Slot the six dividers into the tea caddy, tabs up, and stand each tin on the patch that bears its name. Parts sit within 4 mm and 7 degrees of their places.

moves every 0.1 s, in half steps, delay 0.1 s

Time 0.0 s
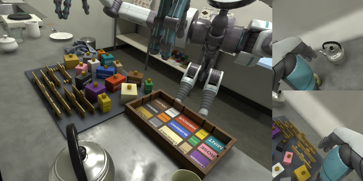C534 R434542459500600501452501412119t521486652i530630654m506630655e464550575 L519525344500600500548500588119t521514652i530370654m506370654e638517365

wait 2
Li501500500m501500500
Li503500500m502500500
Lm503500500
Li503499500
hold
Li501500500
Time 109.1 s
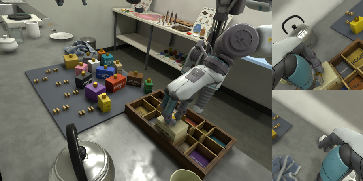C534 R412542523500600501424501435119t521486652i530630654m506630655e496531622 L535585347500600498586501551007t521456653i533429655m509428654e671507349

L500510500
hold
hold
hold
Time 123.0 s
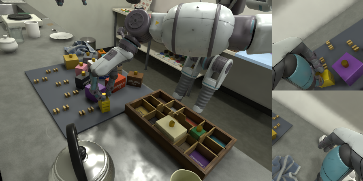C534 R412542523500600501424501435119t521486652i530630654m506630655e496531622 L478588375500600498577501564006t521456654i535429656m509429654e607516355

L499488502
L499468502e501480496
L500448500t502492498e503470492
L504432498e507464490
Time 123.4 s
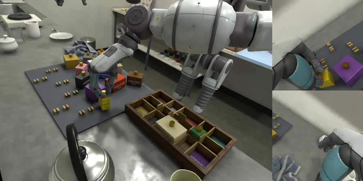C534 R412542523500600501424501435119t521486652i530630654m506630655e496531622 L478584375500600498577501564006t521456654i534430656m509429654e607514355

L512428497500504500500t502491497e514464488
L528436493500512500500m500503498e539466481
L548452485500522500500e563470474
L571472477501532498500t502490497i499507497m500504498e590478472
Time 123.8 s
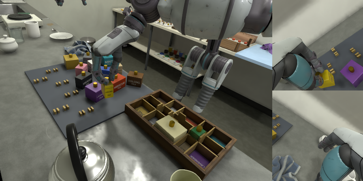C534 R412542523500600501424501435119t521486652i530630654m506630655e496531622 L482570374500600498580502559006t521456653i534430656m509430654e611507352

L584482472501538498500e609482473
L587490472502540501500e615484478
L586498474502540501500
L585504475501540498500
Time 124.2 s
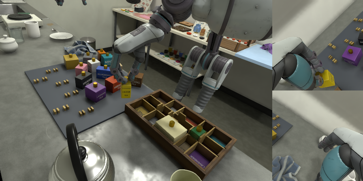C534 R412542523500600501424500435119t521486652i530630654m506630655e496531622 L499566369499600498593502536006t521456653i535430655m509430654e632502347

L579502476501542498500
L576502477503542500500
L578502475503540500500
L578502475501540498500
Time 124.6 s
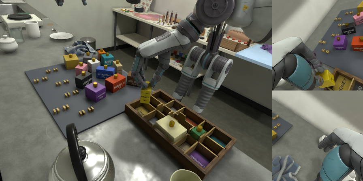C534 R412542523500600501424500435119t521486652i530630654m506630655e496531622 L516566365498600498600502507006t521456653i535430655m509430654e653501346

L578502475501540498500e570488506
L576502477501542498500e566490508
L578500475501542498500e562496510
L579500476501540498500e559500511
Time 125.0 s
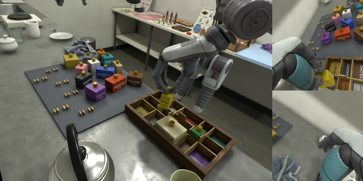C534 R412542523500600501424500435119t521486652i530630654m506630655e496531622 L532566360498600498597502477006t521456653i535430655m509430654e668499347

L582504476502540497500e553502512
L584504472502540497500e551502512
L586502471501540498500e549498514
L589516473502540497500
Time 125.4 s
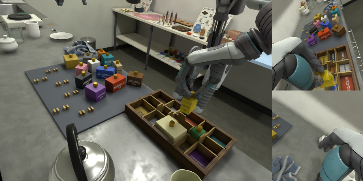C534 R412542523500600501424500435119t521486652i530630654m506630655e496531622 L549566355498600499587501451006t521456653i535430655m509430654e681498350

L583522474501536498500
L559526481501526498500
L534528488501514498500
L512524494
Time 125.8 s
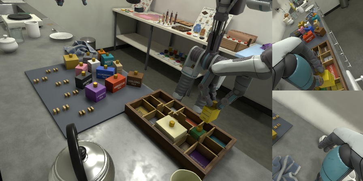C534 R412542523500600501424500435119t521486652i530630654m506630655e496531622 L564570351498600500574502433006t521456653i535430655m509430654e689499353

L504518498
L502510501500500497500t503490497
hold
hold
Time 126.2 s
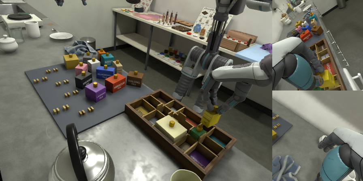C534 R412542523500600501424501435119t521486652i530630654m506630655e496531622 L565574350499600500573501432006t521455653i535430655m509430654e689500353

hold
L498500499502492501500
L497502500505486504500
L499502502505482504500
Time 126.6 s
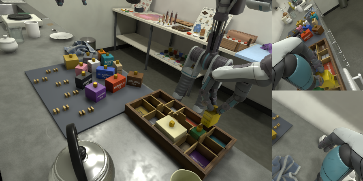C534 R412542523500600501424501435119t521486652i530630654m506630655e496531622 L565574350498600501576502435006t521455653i535430655m509430654e690500353

L502504501506484502500
L502504501503490502500
L500506500
L500514500
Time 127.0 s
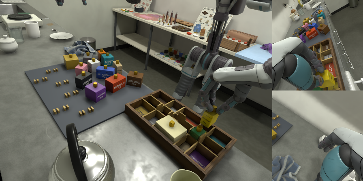C534 R412542523500600501424501435119t521486652i530630654m506630655e496531622 L565575351496600504581505442006t521455653i535430655m509430654e693500354

L500524500
L500530500
L498532499
L500538500e492504497
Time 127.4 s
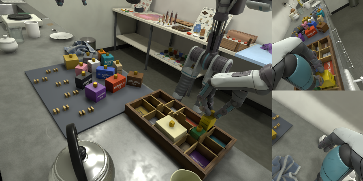C534 R412542523500600501424501435119t521486652i530630654m506630655e496531622 L565580351496600503581505442006t521455653i535430655m509430654e692501354

L500538500
L500532500
L500524500
L500514500
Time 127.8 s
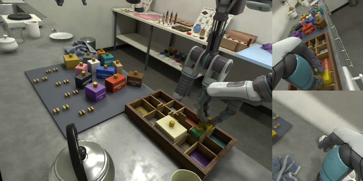C534 R412542523500600501424501435119t521486652i530630654m506630655e496531622 L565587351496600504581505442006t521455653i535430655m509430654e691503354

L500504500
hold
hold
Lt502495499i499504499m500502500
L500500500500498500500t500499500i500501500m500501500
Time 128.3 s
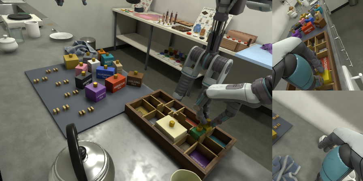C534 R412542523500600501424501435119t521486652i530630654m506630655e496531622 L565588351496600503581505442006t521455653i535430655m509430654e690503354

Lt500501500i500499500m500499500
hold
Lt500501500i500499500m500499500
Lt500501500i500499500m500498500
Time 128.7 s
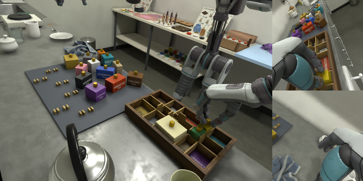C534 R412542523500600501424501435119t521486652i530630654m506630655e496531622 L565588351496600503582505442008t521457653i535428655m509428654e691503354

L500496500t500505500i500494500m500494500
L500490500t500508500i499489499m500489500
L500478500
L499468502i499494500m500495500
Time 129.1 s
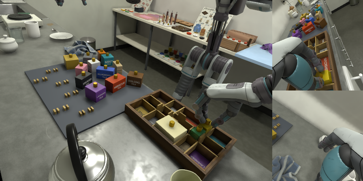C534 R412542523500600501424501435119t521486652i530630654m506630655e496531622 L565587351496600503582505442018t521461653i535423655m509423654e691503354

L494462508500498500500i500499500
L486464519501494498500
L469470539501486498500i500501500
L452476559498478499500
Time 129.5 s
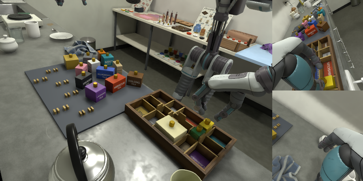C534 R412542523500600501424501435119t521486652i530630654m506630655e496531622 L564580353496600503583505444027t521465653i534418655m509418654e692501354

L440486575498472499500e473492490
L433494585500466500500
L431498588499464502500
L434500588499464502500
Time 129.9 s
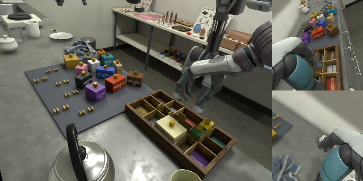C534 R412542523500600501424501436119t521486652i530630654m506630655e496531622 L552577367497600502592503461027t521465653i534418655m509418654e686500352

L433500585500464500500
L433500585500464500500
L433500585497462500500e411524487
L432500587497460500500e398530490
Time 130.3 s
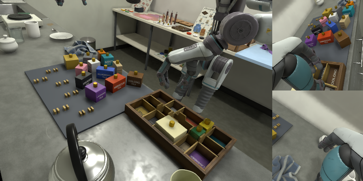C534 R412542523500600501424501435119t521486652i530630654m506630655e496531622 L538577384498600501599502487027t521465653i534418655m509418654e673504349

L431500588498460499500e383538494
L430502590498462499500e371544500
L430502590498464499500e361544510
L430502590498464499500e357542520
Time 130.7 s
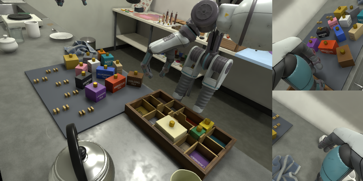C534 R412542523500600501424501435119t521486652i530630654m506630655e496531622 L523577402499600500599501515027t521465653i534418655m509418654e649511347

L434510583498468499500e363542529
L441518574498472499500e378542532
L461522551500480500500e416534528
L480520527500490500500
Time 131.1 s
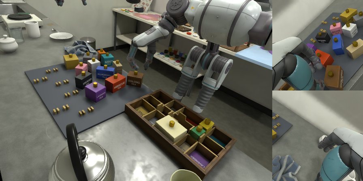C534 R412542523500600501424501436119t521486652i530630654m506630655e496531622 L509578419500600500593501538027t521465653i534418655m509418654e621519352

L494516508
L500514503
hold
hold
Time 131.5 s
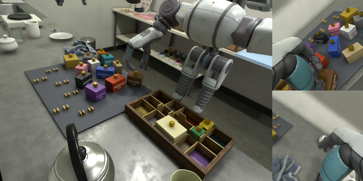C534 R412542523500600501424501435119t521486652i530630654m506630655e496531622 L507582423500600500591501542027t521465653i534418655m509418654e615523354

hold
L501516498t501497500i500503500m500502500
L502530497497498500500t501494500i500506500m500505500
L502532497
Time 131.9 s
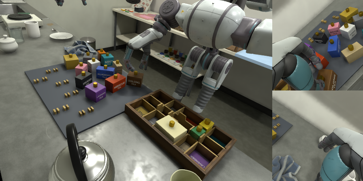C534 R412542523500600501424501435119t521486652i530630654m506630655e496531622 L506583423499600499591501542026t521465653i534419655m509418654e616524354

L498520499500500500500t500495500i500506500m500505500
Lt500495500i500506500m500505500
L500504500i500506500m500505500
Lt500495500i500506500m500505500
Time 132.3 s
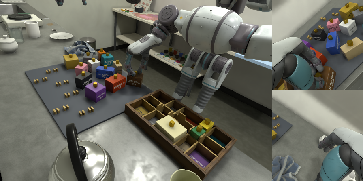C534 R412542523500600501424501435119t521486652i530630654m506630655e496531622 L506588422500600499591501542014t522459653i534426655m509424654e616526355

Lt500499500i500506500m500505500
Lt500498499i499502499m500501500
Lt500494498i499503498m500501499
Lt501490497i499503498m500502498
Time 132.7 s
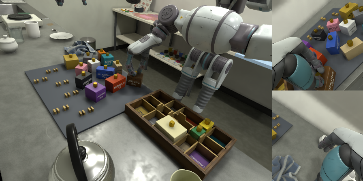C534 R412542523500600501424501435119t521486652i530630654m506630655e496531622 L506588422500600499591501542008t522458654i534431656m509428655e616526355

Lt501489497i499504498m499503498
Li499505498m499504498
hold
L500498500
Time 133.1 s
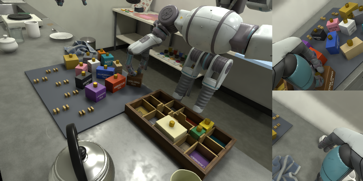C534 R412542523500600501424501435119t521486652i530630654m506630655e496531622 L507588423500600499591501542006t521456653i534430655m509428654e616526355

L500490500
L500470500e496480495
L500450500e496468492
L501432498e497462490
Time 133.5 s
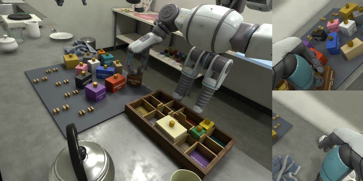C534 R412542523500600501424501435119t521486652i530630654m506630655e496531622 L507586422500600499591501542006t521455653i534430654m508428654e616525355

L506428495500502500500e504460488
L515436479500510500500e529460481
L526452464500520500500e558460475
L540468448500528500500e592462473
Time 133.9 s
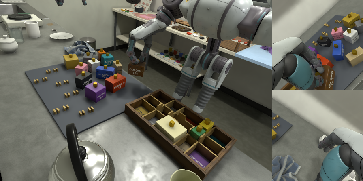C534 R412542523500600501424501435119t521486652i530630654m506630655e496531622 L508572421499600499592501540006t522455653i534430654m508428654e618517352

L550480435500534500500e613462474
L555488428500538500500
L555498431503540500500
L552502432503540500500
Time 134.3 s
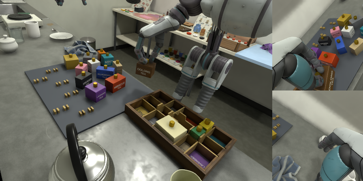C534 R412542523500600501424500435119t521486652i530630654m506630655e496531622 L518567409499600498599501517006t522455653i534430654m508428654e639509347

L551504430501540498500
L551512430500536500500
L547520435502532501500e578482505
L536526454503522500500e549490504
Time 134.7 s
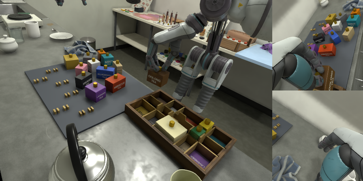C534 R412542523500600501424500435119t521486652i530630654m506630655e496531622 L529568395499600499599501489006t522455653i534430654m508428654e660504347

L519524474501510498500e523498502
L507522490
L500516497
hold
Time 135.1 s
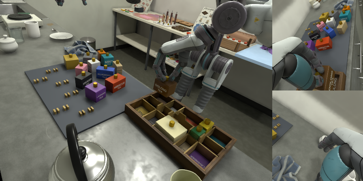C534 R412542523500600501424500435119t521486652i530630654m506630655e496531622 L534573388499600500598501479006t522455653i534430654m508428654e668504348

hold
hold
L502500501
hold
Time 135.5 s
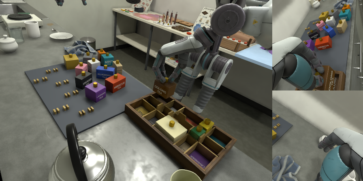C534 R412542523500600501424501435119t521486652i530630654m506630655e496531622 L534574388499600500598501479006t522455653i534430654m508428654e667504348

hold
L500502500500508500500
L500506503498512499500
L500516500
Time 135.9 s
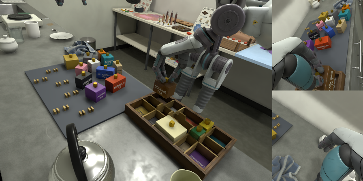C534 R412542523500600501424501435119t521486652i530630654m506630655e496531622 L534574388499600500597501477006t522455653i534430654m508428654e667504348

L500524500501502498500
L500530500
L500534500
L500538500
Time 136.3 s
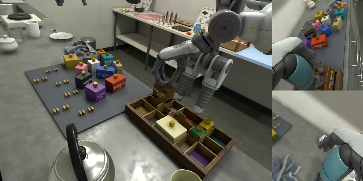C534 R412542523500600501424501435119t521486652i530630654m506630655e496531622 L534579388500600500596500474006t522455653i534430654m508428654e666506348

L500536500
L500532500
L500526500
L500514500e497498500
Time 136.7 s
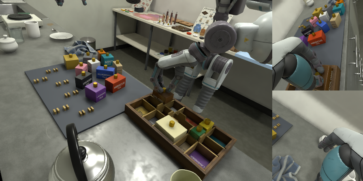C534 R412542523500600501424501435119t521486652i530630654m506630655e496531622 L534586388500600500596500474006t522455653i534430654m508428654e665509348

hold
hold
hold
Lt500494498i499504499m500503499
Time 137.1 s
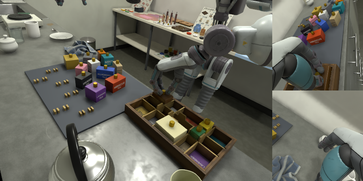C534 R412542523500600501424501435119t521486652i530630654m506630655e496531622 L534588388500600500596500474006t521455653i534430654m508428654e665509348

Lt500498500i500501500m500501500
Lt500501500i500499500m500499500
hold
Lt500501500i500499500m500499500
Lt500501500i500499500m500499500
L500496500t500503500i500497500m500496500
L500492500t500508500i500490500m500492500
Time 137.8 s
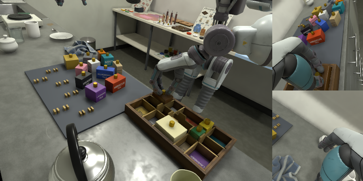C534 R412542523500600501424501435119t521486652i530630654m506630655e496531622 L534588388500600500596500474009t521457653i534428655m508426654e665509348

L500480500t500509500i499488500m500489500
L499470502i499492500m500494500
L492464504t500503500m501499500
L481466509500502500500i500501500
